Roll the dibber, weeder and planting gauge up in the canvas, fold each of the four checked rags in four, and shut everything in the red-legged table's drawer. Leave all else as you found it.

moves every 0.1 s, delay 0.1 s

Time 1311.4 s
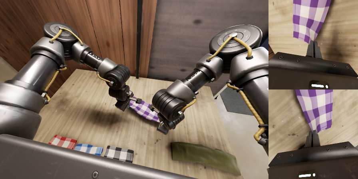C550 R544643303513597522549474583002e571540319 L494643333513597522451525417002e438546343

R493514489 L493514488
R494513489 L493513489
R494512489 L494513490
R495511491 L495511491
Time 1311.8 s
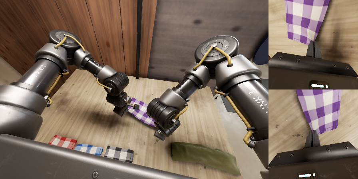C550 R541649299513597522549474583002e564547320 L491649329513597522451525417002e438551344

R495510492 L495510491501500500500
R496508494 L496508493
R497507494 L497507495
R498505496 L498505497
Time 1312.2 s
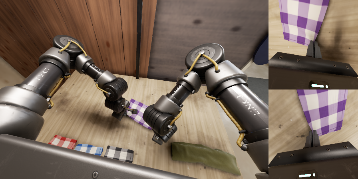C550 R539653296513597522549474583002e560552320 L489653326513597522451526417002e438555344

R499503498 L499503498
hold
L500500499
hold
hold
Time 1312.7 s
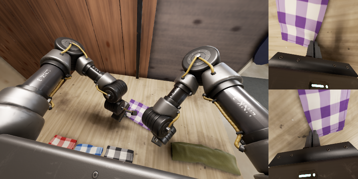C550 R539654295513597522549474583002e559553319 L488654325513597522451526417002e438556344

hold
R499500499 L500500500499500500500
R499500499499500500510 L499500499498500501510
R499500498497500501507 L499500498497500502507
R499500497495500503513 L499499497496500503512
